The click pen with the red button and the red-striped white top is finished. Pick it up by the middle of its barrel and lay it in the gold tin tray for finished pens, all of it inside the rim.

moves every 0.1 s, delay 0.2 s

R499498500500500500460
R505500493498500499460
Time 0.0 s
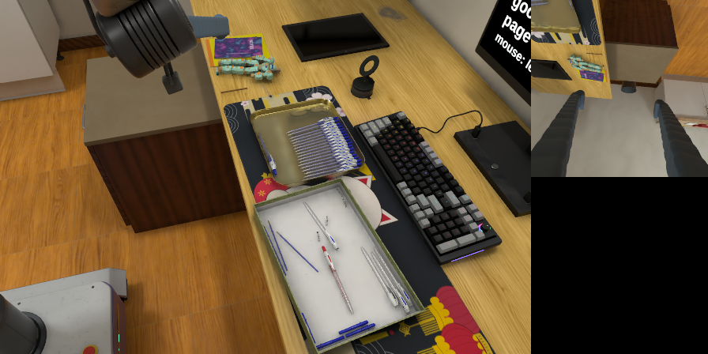C551 R445623443484551584402499481190e417470352

R513502484495500498460
R520505474492499498460
R526507467489499498460
R531508462487499497460
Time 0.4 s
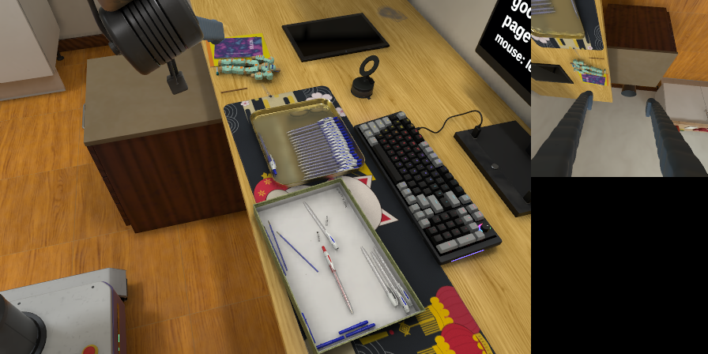C551 R450624437484557581402500481132e416469350

R533508459487500496460
R533509459486500496460
R533509459486499496477
R534509460486499495500
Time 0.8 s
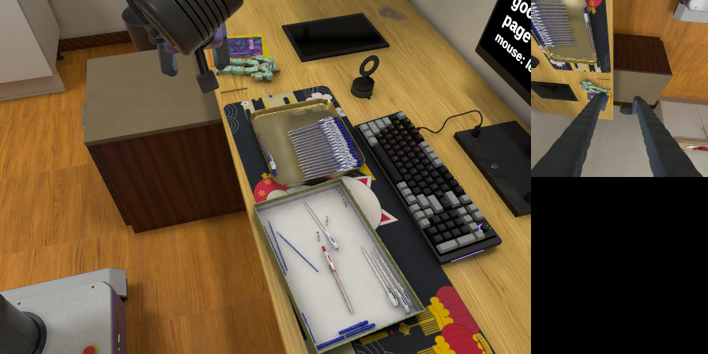C551 R463629420485571569402500479053e414468347

R534509459486500495500
R534509459485500496500
R533509459485500496500
R533510460486499496500
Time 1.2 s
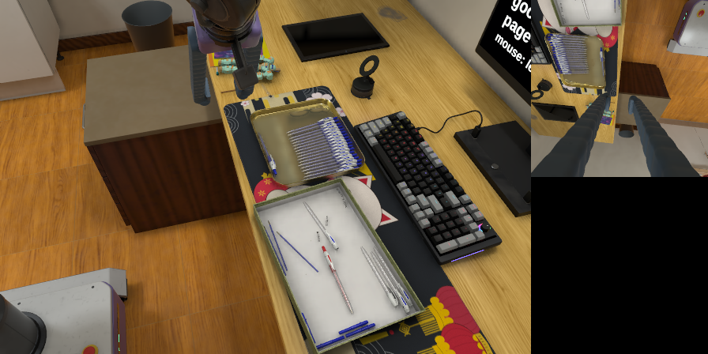C551 R478633403488583554403501478050e415468346

R533510459486499495500
R533511459486500495500
R532511460486500495500
R532511459485499495500
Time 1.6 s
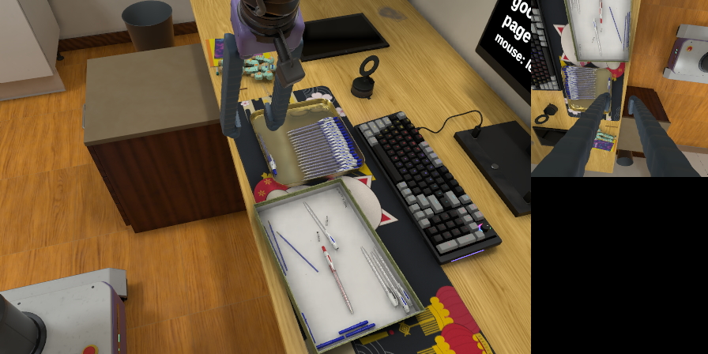C551 R490638388491591540403501476050e417471346

R533512459485499496500
R532513460485499496500
R532514460485499495500
R531514461486499495500
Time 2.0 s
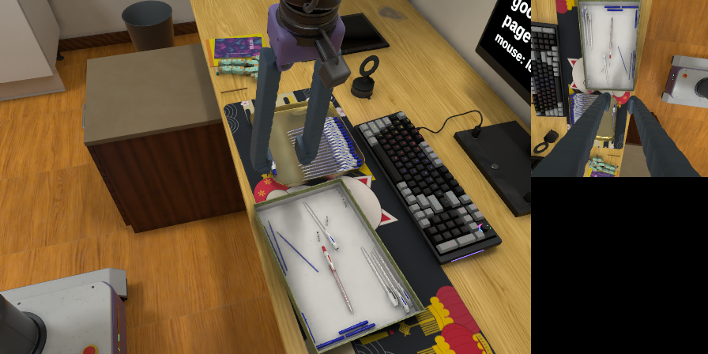C551 R506644368495598519403500474050e423477347

R531515461486500495500
R531518461485500495500
R530519462485499495500
R527520465487499496500
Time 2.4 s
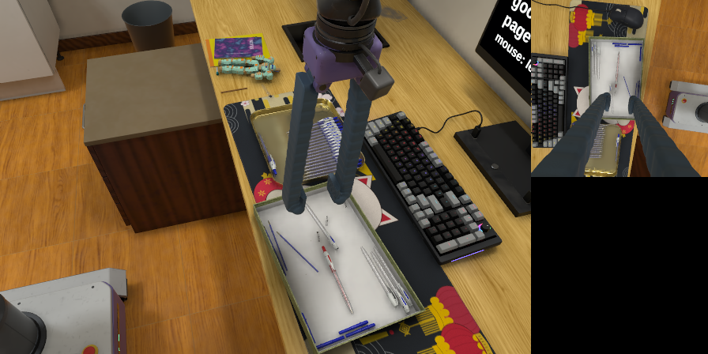C551 R520652351500600500404500473050e430486349

R523522467490499496500
R517523475492499497500
R510521483
R505515491497500498500
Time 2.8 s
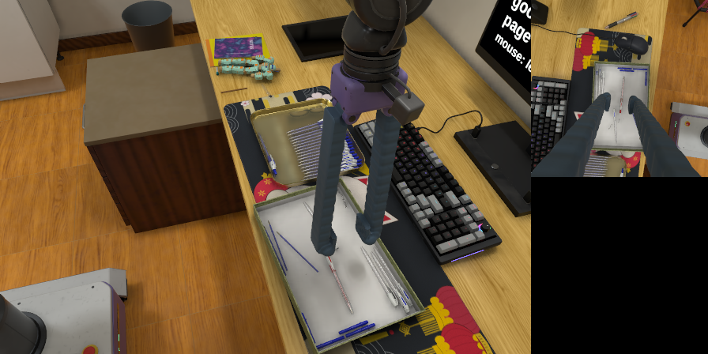C551 R530660338503599487404500472050e435494349

R501506496
hold
hold
hold
